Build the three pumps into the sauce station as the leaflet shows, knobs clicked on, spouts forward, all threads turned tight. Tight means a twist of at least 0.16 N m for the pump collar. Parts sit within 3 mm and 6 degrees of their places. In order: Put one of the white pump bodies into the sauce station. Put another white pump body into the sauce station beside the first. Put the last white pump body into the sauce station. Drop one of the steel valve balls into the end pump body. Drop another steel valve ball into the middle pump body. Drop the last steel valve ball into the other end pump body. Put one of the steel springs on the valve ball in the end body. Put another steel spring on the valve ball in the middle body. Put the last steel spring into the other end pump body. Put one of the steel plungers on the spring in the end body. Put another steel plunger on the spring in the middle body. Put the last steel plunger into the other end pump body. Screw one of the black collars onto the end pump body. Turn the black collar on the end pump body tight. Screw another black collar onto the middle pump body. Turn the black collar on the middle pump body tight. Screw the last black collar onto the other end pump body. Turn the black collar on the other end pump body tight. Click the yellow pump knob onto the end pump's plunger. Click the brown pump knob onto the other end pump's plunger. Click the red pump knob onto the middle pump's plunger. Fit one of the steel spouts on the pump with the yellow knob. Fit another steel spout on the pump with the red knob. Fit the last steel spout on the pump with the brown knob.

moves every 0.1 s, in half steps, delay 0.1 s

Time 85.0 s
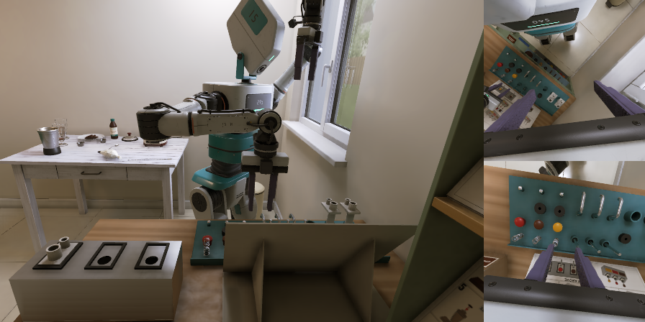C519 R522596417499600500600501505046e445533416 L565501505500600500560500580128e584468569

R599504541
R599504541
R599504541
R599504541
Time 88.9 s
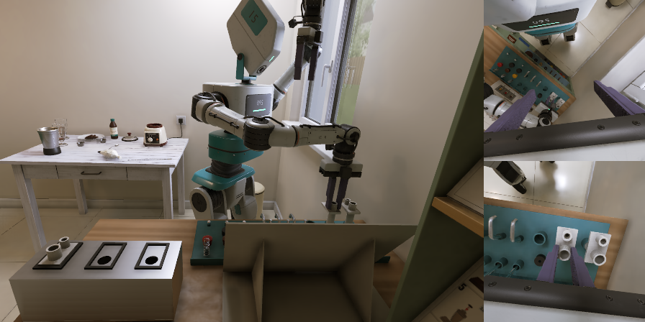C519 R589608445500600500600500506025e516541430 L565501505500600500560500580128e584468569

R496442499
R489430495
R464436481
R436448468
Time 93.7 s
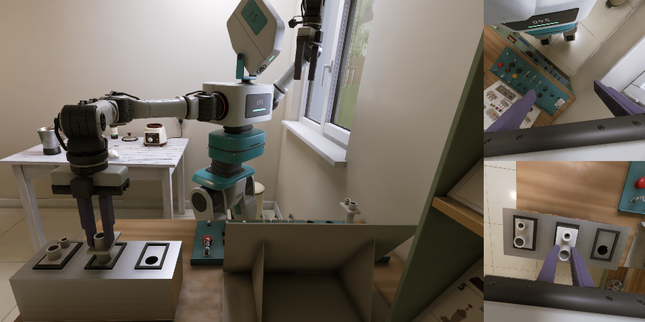C519 R427593367500600500600500504025e409529440 L565501505500600500560500580128e584468569

R500522500
hold
R500502502
hold
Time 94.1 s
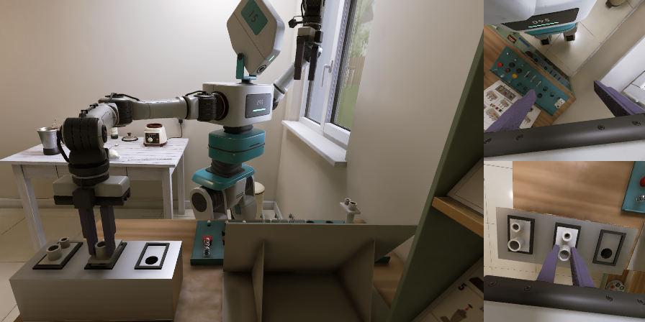C519 R427598367500600500600500504025e409530441 L565501505500600500560500580128e584468569

hold
R500506500
R500512500
R502514500
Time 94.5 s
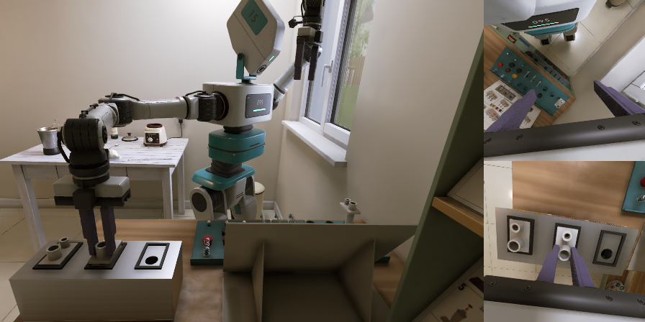C519 R427599368500600500600500504025e409530441 L565501505500600500560500580128e584468569

R500512500
R500506500
R500502500
hold
hold
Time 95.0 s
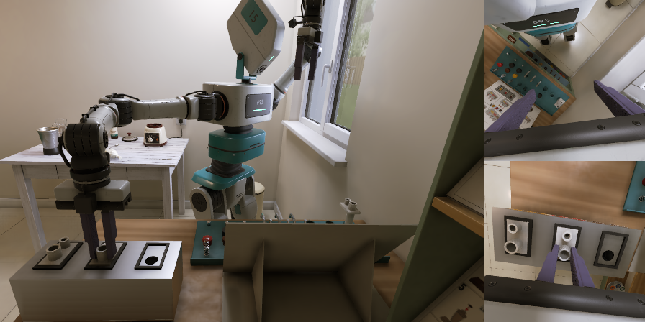C519 R427600368500600500600500504025e409530441 L565501506500600500560500580128e584468569

R500502500500500500521
hold
hold
hold
hold
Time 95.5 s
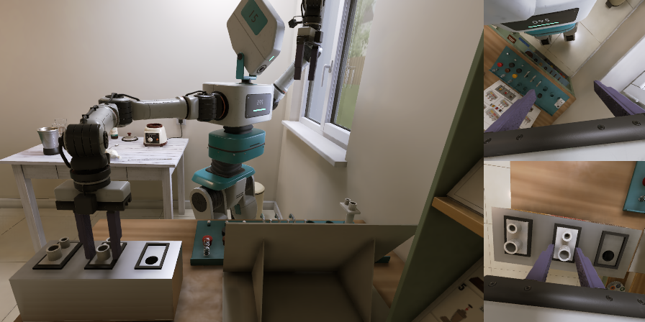C519 R427601368500600500600500504046e409530441 L565501505500600500560500580128e584468569

hold
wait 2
R500480500
R504460501
R522452510
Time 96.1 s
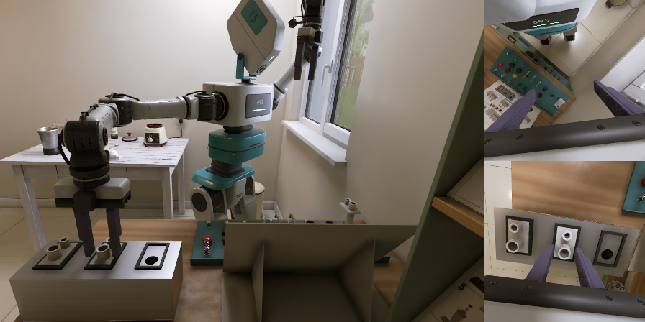C519 R427598368500600500600500504046e409530441 L565501505500600500560500580128e584468569

R547456520
R571474530
R591494539
R600504545
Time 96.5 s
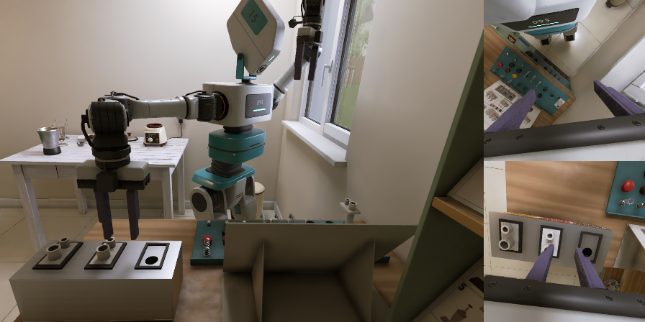C519 R439590373499600499600501504046e408530441 L565501506500600500560500580128e584468569

R602504546e509504488
R603504544e515506481
R603506544e523504475
R603506544
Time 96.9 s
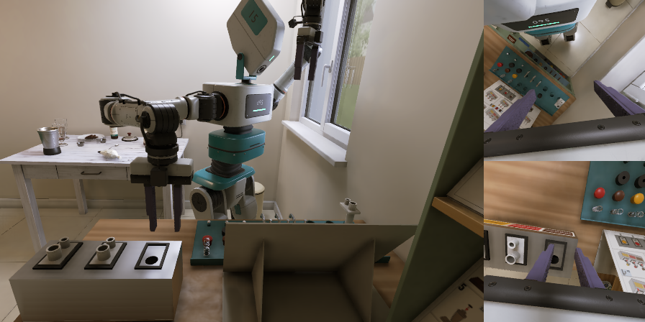C519 R461591382499600499600501504046e410530439 L565501505500600500560500580128e584468569

R602506546
R600506545
R601506543
R603504544
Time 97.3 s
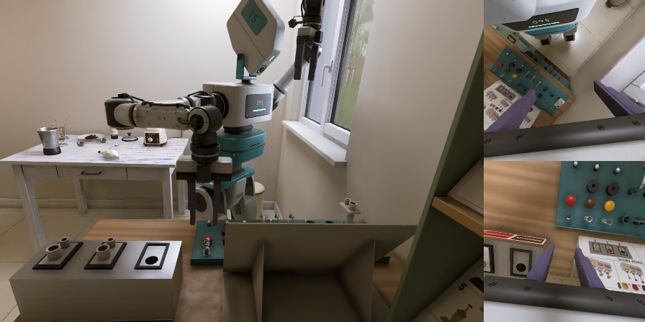C519 R483593392499600500600501504046e418530431 L565501506500600500560500580128e584468569

R603504544
R601506543
R601506543
R601506543500498498500e579496464 Le502500500
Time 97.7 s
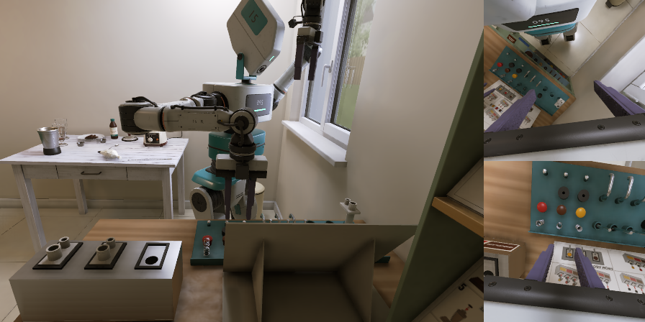C519 R505594402499600500600501504046e431531422 L565501505500600500560500580128e584468569

R601504543
R601504543
R600506545
R603506544
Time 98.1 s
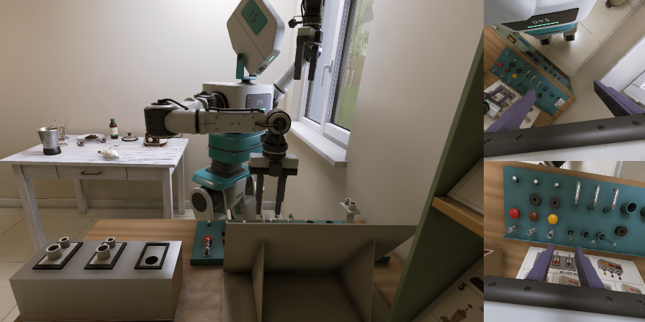C519 R528595412499600500600501505046e450531415 L565501506500600500560500580128e585468569

R601506543
R601506543e599496498
R601504543
R600504545
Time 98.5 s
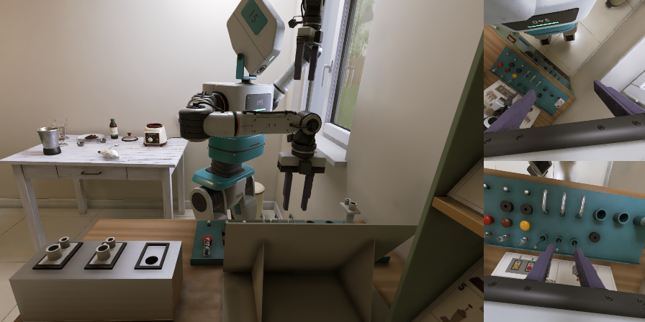C519 R550596421499600500600501505046e473531413 L565501505500600500560500580128e584468569

R602506546
R603506544
R601504543
R601504543
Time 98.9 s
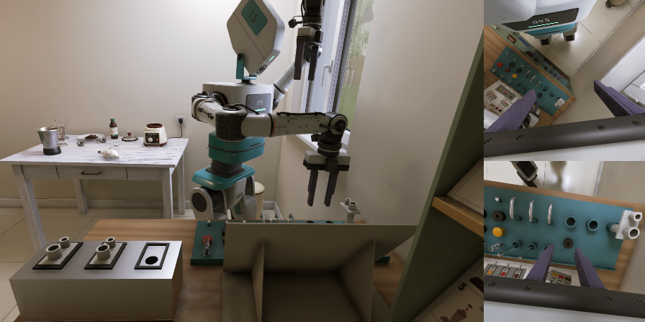C519 R572597431499600500600501505046e496532418 L565501505500600500560500580128e584468569

R601506543e594498554
R601506543e591496564
R597504540e588496571
R583504533
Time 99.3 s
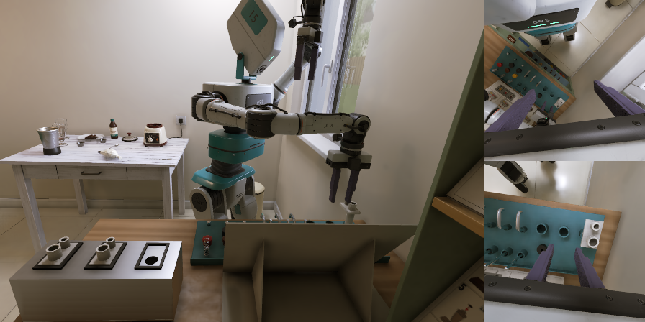C519 R594598441499600500600501505046e517532430 L565501505500600500560500580128e584468569

R566502524
R543500517
R525502508
R512502503
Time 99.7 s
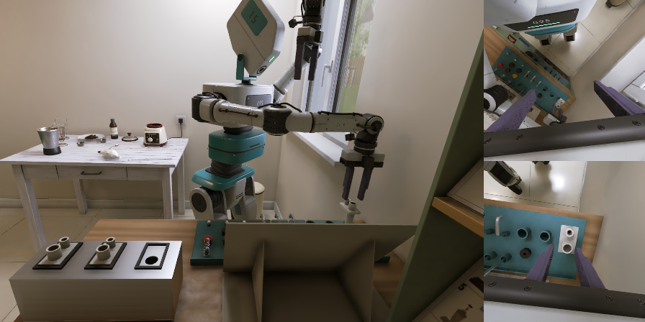C519 R606599446499600500600501505046e531532444 L565501506500600500560500580128e584469569

hold
hold
hold
hold
R502512499
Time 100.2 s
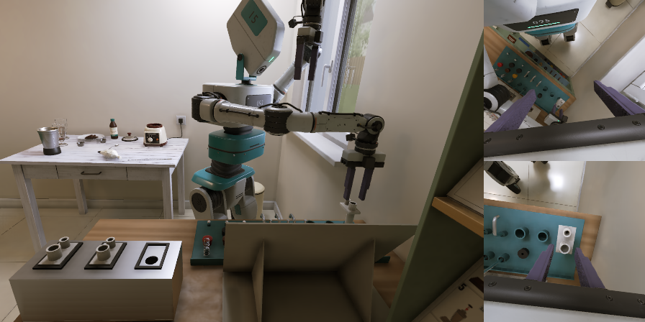C519 R607599446500600500600500505046e532532446 L565501505500600500560500580128e584469569

R502526499
R500536500502498500500
R500536500
R500528500500500500500
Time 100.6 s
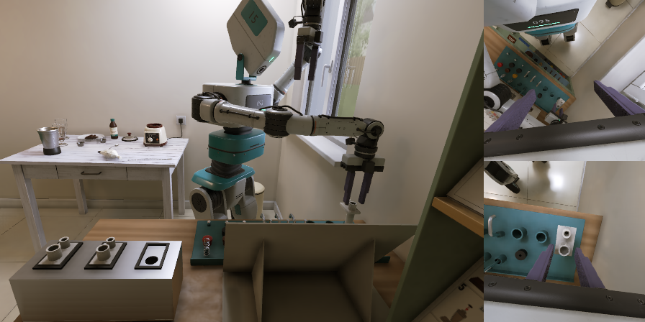C519 R607604446500600500600500505046e532535446 L565501506500600500560500580128e584469569

R500518500
hold
R500502500
R500500500500500500460
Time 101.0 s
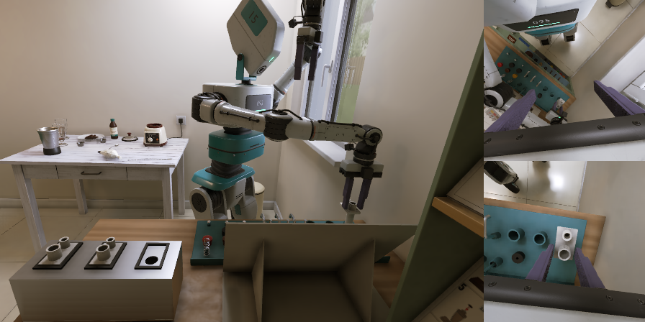C519 R607608446500600500600500505046e532537447 L565501505500600500560500580128e584469569

R500500500500500500460
R500500500500500500460
hold
R500500500500500500471
